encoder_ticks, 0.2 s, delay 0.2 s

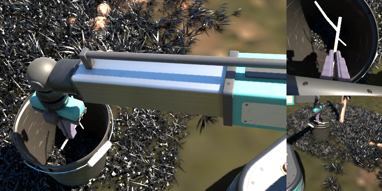R joints -39 77 262 0 -77 95, 643 476 260, 0 -1 -100, -83 -56 0, 6. Torso joints 187. Camera 182 540 1036, 47 -33 -82, -57 -82 0
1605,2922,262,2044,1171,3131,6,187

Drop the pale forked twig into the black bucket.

1597,2878,282,2046,1218,3139,0,187
